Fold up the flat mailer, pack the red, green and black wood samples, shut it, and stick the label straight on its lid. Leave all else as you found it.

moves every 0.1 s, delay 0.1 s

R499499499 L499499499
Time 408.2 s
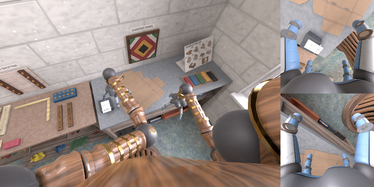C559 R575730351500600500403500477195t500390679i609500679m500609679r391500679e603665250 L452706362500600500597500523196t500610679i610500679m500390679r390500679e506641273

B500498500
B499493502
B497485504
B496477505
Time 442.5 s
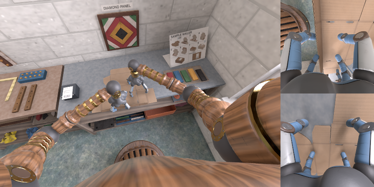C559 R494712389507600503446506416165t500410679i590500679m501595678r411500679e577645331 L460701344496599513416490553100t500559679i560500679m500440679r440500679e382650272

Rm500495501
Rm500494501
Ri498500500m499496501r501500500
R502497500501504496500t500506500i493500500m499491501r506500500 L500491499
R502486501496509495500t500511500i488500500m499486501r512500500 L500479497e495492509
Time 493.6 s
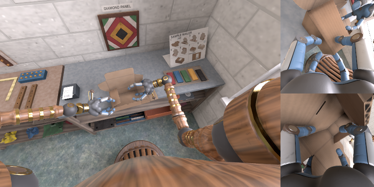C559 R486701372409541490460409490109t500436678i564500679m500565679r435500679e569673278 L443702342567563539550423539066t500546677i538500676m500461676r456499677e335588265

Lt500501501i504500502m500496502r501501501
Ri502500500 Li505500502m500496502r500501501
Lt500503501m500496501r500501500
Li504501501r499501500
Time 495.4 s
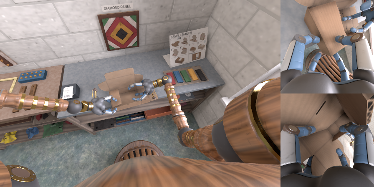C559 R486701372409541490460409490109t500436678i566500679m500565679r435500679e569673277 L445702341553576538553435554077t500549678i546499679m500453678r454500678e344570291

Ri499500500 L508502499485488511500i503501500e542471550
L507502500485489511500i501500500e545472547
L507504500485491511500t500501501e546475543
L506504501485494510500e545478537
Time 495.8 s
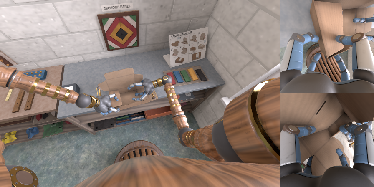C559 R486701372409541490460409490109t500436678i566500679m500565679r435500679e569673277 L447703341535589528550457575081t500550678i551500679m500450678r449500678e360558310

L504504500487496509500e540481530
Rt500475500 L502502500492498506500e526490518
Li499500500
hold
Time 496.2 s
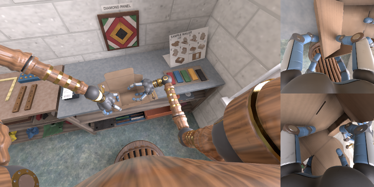C559 R485701372409541490460409490109t500436678i566500679m500565679r435500679e568673277 L449704340523596514549476584082t500551679i551500679m500450678r449500678e373552321

Lt500499500
Rr502501500 L500501499i498500500m500502500r502500500
L501501500t500493498i492500498m500507498r507500498
L502501501498499501500
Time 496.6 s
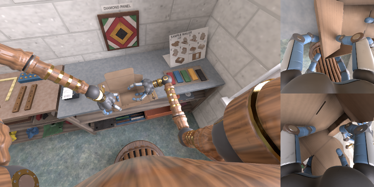C559 R486701372409541490460409490109t500436678i566500679m500565679r435500679e569673277 L449704340523596514549477584082t500551679i550500679m500450678r449500678e374551321

L501502500495499504500m500506499r507500499e515494510
L500503499494500506500t500495499i496501499r507501499e517495511
L500504498493500506500t500495499i496501499m500503500r508501499e522496513
L500504498492500507500t500495499i496500499m500504499e522496513
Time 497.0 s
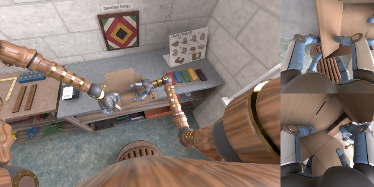C559 R486701372409541490460409490109t500436678i566500679m500565679r434500679e569673277 L449705340518598509549483585071t500547678i543500677m500457677r453499678e378550324

L500504498492500507500t500494499i495500499m500505499r508501498e521499512
L500504498493500507500t500493499i494500499m500505499r507501498e522500512
L500504498494500507500t500493499i494500499m500505499r508502498e518503510
L500504498494500507500t500493498i493500498m500506498r508501498e514506508
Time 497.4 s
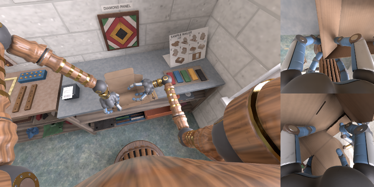C559 R485701372409541490460409490109t500436678i566500679m500565679r434500679e569673277 L448706339509600498550497586061t500543678i538500676m500462676r459499677e387549329

L500505498494500506500t500493498i492500498m500507498r510501498e510511506
Rr503501499 L499505498495500506500t500492498i492500498m500507498r510501497e506514504
L499505498495501505500t500493498i492501497m500507498r510502497e501514502
L499504498496501504500t500493498i491501497m500507498r510502497e499514501
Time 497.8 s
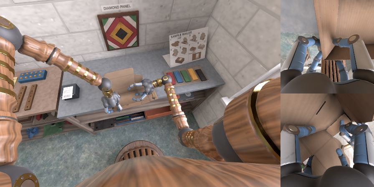C559 R485701372409541490460409490109t500436678i566500679m500565679r435500679e568673277 L448708338500599490550509586047t500536676i532499675m500469674r465499676e391552331

L499505497497500504500t500493498i491501497m500507498r511502496e497513500
L499505498498500503500t500493498i490501497m500507498r511501496e496514499
L499504498498500502500t500493498i491501497m500507498r511501496e495514498
L498505497499499502500t500493498i490502496m500508497r511501496e495513498
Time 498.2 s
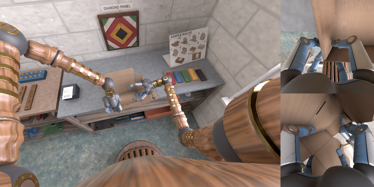C559 R485701372409541490460409490109t500437678i566500679m500565679r435500678e569673277 L448709337495599485551516585036t500531675i526499673m500476672r471500674e390558331

Rr503500500 L497507496500498501500t500492497i489503495m499508496r511501496e491514496
L497508496500498500500t500491497i488503495m499509496e489514495
L496508494501497500500t500489496i487502495r512500495e487515493
L496509494501496500500t500488495i487501494m499510495r512500494e487515493
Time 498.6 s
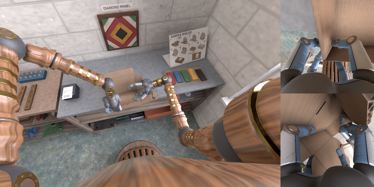C559 R485701372409541489460409490109t500436678i566500679m500565679r434500679e568673277 L447709337495599486550515586034t500531675i525499673m501477672r475500673e386561330

L496509495i487502493m498510495r512501494e492516495
L496508496498499503500t500487494i486502493m498510495r511501494e495516497
Lt500486494i486502493m498511495r511501494e498517498
Rr503501500 L497508497497499503500t500485493i485502491m498512494r512501493e497515498
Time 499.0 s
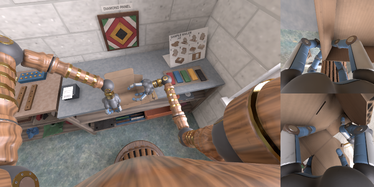C559 R485701372409540489460409490109t500436678i565500679m500565679r435500679e568673277 L448711336495599488548513587032t500531675i523498673m502479671r479499672e381566327

L496507497e498515498
Lt500485493i484503490m499514492r512502493e495515496
Ri501500500 L497506498498499503500e497516497
L497506498t500484493i483503491m499514492r513502493e499515498
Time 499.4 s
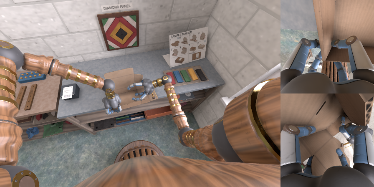C559 R485701372409541489460409490109t500437678i565500679m500565679r435500679e569673277 L447711336494599487548514587029t500529675i522497672m501480671r481498670e379569326

Le496515496
L498505499499499502500t500485492i484503491m500514492r513502492e496514496
L499504500499499503500e498515497
Ri502500500 Lt500487493i485502491m501514492r514502491e500513498
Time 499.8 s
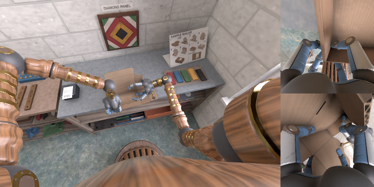C559 R486701372409541489460409490109t500437678i564500679m500565679r435500679e569673277 L447711335491599486547516586021t500525673i517497670m500484669r484498669e377574324

Rr502500501 Lt500487493i485502491m501514491
Li485502490m501514491r514502491
Rr502500500 Lm501514491r514502491
Ri503499500
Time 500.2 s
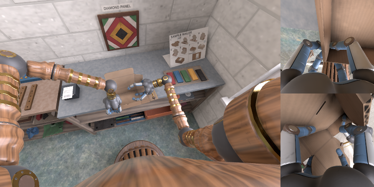C559 R486701372409541489460409490109t500436678i564501679m500565679r434500679e569673277 L447712335490598485547518586016t500521672i515497669m500485668r486498668e377577323

Lt500493496i490502494m500510494r509501494
L500501502t500499500i497500499m500502499r502500499
L500500502t500502501i501500501m500499501r499500501
Lt500503500i502500500m500498500r498500500
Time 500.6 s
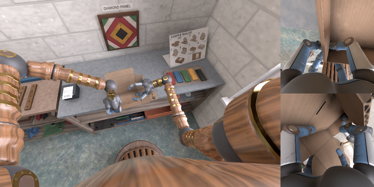C559 R486701372409541489460409490109t500436678i565501679m500565679r435500679e569673277 L447712335489598485547518586014t500519671i515497669m500486668r487498668e377577323

Ri502498500 L500500502t500504500i502501500m500498500r498501500
Li503501500m500498500r498501500
L501498501t500509502i512501503m500489503r489502503
Rr502501499 Lt500513505i518502507m500482507r479503508
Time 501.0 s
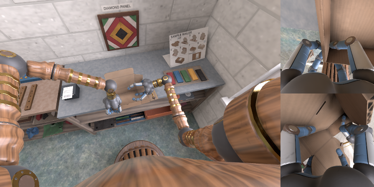C559 R486701372409541489460409490109t500436678i567500679m500565679r435500679e569673277 L447712335489598485547518587021t500523671i517497669m500483669r483497668e377577323

L500498500t500513506i518502507m500481508r475503509
Ri499501500 L500498500t500510504i513502505m500486506r485502506
L500498500t500506502i508502503m500492503
Ri498501500 L501497499i505501502m500495502r499500501
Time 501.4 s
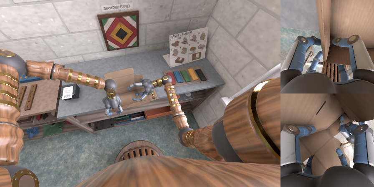C559 R486701372409541489460409490109t500437678i567499679m500565679r434500679e569673277 L447711335489598485546518587056t500538677i537499677m500463677r460500677e377576323

L501497499t500502501r499500501
L500498500
hold
Lm500499500
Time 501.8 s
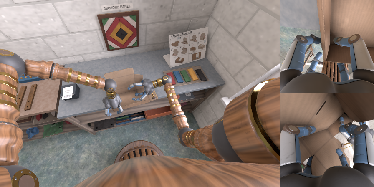C559 R486701372409541489460409490109t500437678i566500679m500565679r434500679e569673277 L447710335489598485546518587063t500542678i541500678m500459679r458500679e376576323

hold
L501498500
L501487500
L500475500
Rt500474499 L500465500
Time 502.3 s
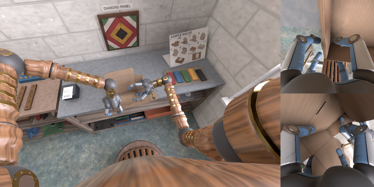C559 R486701372409541489460409490109t500437678i565500679m500565679r434500679e569673277 L447708335489598485546518587065t500542679i541500678m500458679r458500679e376574323

L500462500499498500500
L497471503500489500500e491481494
Rr503500500 L494484507502479500500e487489491
L492494509504472499500e484499487
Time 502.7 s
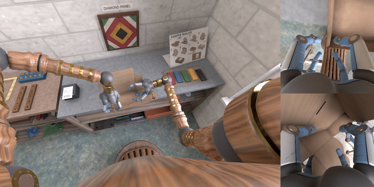C559 R486701372409541489460409490109t500436678i565500679m500565679r434500679e569673277 L446693336491598485540518590065t500542679i541500678m500458679r458500679e372564320

L491499510504468499500
L491500510504467500500
L491500511505468501500
L492500510505468501500e488504489
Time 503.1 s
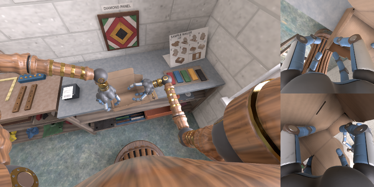C559 R486701372409541489460409490109t500436678i565500679m500565679r435500679e569673277 L443691340498599488495512599065t500542679i541500678m500458679r458500679e364565314

L492500510505468501500e491503491
Rr502501501 L492500510504468502500
L492500510504468503500
L493501510504469504500
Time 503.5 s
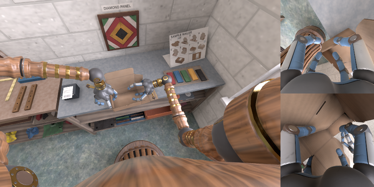C559 R486701372409541489460409490109t500436678i565500679m500565679r434500679e569673277 L439691345500600495448504585065t500542679i541500678m500458679r458500679e359567310

L493502510503470504500e498507498
L494504508502475503500e502507501
Rr503501499 L496506506501481502500e502508501
L498508503501490501500
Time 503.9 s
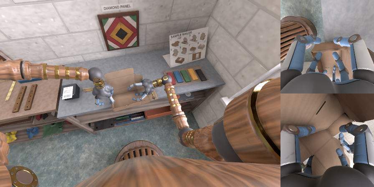C559 R486701372409541489460409490109t500436678i565500679m500565679r434500680e569673277 L435692349496600498416498554065t500542679i541500678m500458679r458500679e359570308

L500510501
L501510500500500501500
L500512499r498499501
L499512499m498498502
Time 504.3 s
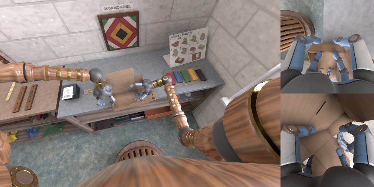C559 R486701372409541489460409490109t500436678i565500679m500565679r435500679e569673278 L435695351496600499411497546064t500542679i541500678m502459677r460502677e359573309

Lm497497503r496496502
L497507499m496496504r495495503
L498502499r494495503
L499497499m497496504r494495503
